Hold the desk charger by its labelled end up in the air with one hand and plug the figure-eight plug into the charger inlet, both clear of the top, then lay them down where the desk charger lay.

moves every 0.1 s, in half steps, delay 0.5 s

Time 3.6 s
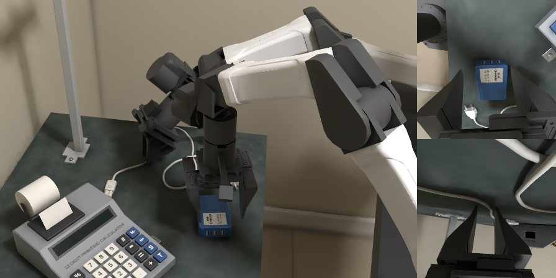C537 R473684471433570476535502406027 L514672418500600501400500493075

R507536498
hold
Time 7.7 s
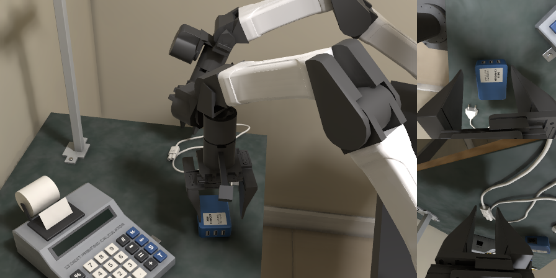C537 R496678491461586466583516446030 L514672419500600501400500493075

R481530485484486504500 L487540519504508507500
R474542489480488507500 L488550522506510508500
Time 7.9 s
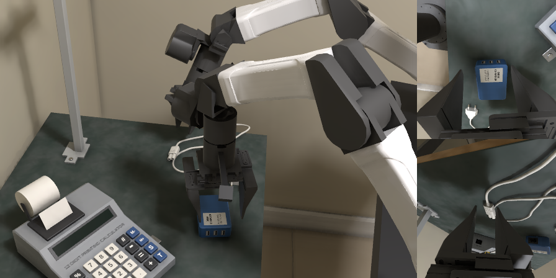C537 R494677490461586466585518450030 L514672419500600501400500493075

R471552490478494507500 L497560520505510505500
R479554492481500501500 L502564515
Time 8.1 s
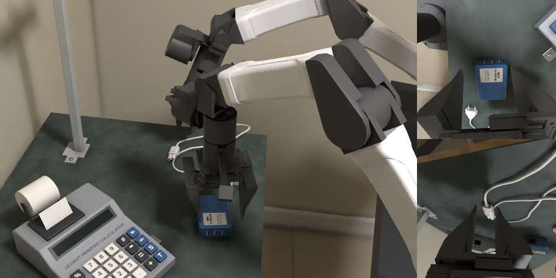C537 R494677490462586465585517450030 L514672419499600501400500493075

R485550488486502498500 L505562514
R489538479493504496500 L498556522501502502500
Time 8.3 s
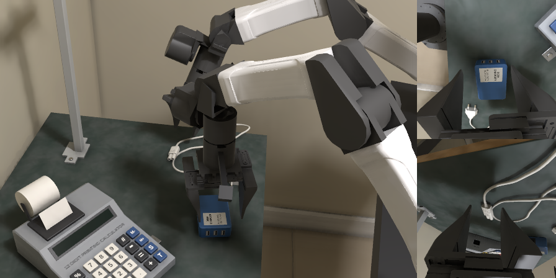C537 R494678490463586464586517451046 L513672419499600502400499493075

R492528469497502495500 L495550528503500503500
R495530464 L495546526
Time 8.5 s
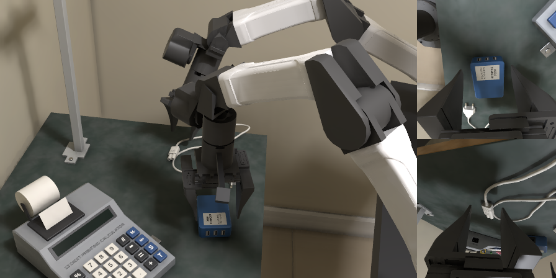C537 R492680488463583460587516453046 L512674421496600504400496494075

R495530457502500494484 L494538521
R498530454502498494500 L494526517501500502500
